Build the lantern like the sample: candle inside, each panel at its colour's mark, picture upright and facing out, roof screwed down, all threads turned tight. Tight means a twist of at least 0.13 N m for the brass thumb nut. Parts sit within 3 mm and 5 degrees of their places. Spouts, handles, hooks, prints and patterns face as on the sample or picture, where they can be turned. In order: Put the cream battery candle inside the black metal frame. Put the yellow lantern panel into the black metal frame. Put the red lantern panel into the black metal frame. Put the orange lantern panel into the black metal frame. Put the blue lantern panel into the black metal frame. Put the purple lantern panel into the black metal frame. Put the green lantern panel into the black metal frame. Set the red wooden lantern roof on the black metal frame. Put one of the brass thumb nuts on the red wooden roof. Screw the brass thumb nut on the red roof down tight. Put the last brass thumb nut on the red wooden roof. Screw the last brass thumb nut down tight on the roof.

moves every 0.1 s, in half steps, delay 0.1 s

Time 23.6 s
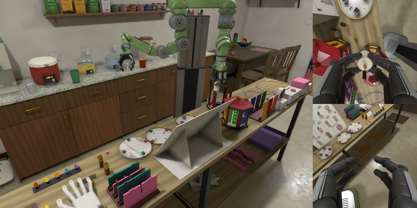C528 R446608596505571430402515509045t518470647i518530647m482530647r482470647e513593657 L603622562499600498465501594012t519513646i518486646m482486646r482514646e624583631

L559494572503514500500
L543496553504510498500
L527498531504506498500
L514500515503504500500
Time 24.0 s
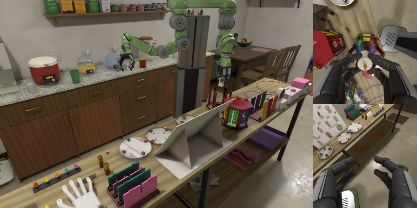C528 R445608597504571430402515509045t518470647i518530647m482530647r482470647e512593657 L614621575500600499474501597012t519513646i518486646m482486646r482514646e631585646

L507502507
hold
Le500476503
hold
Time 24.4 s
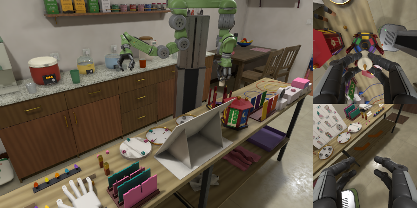C528 R445608596504571430402515509045t518470647i518530647m482530647r482470647e512593657 L615621576500600500475500597012t519513646i518486646m482486646r482514646e631585647

L500500503
L500514503
Re500502500 L502534501e501504508
L503564502e504520512
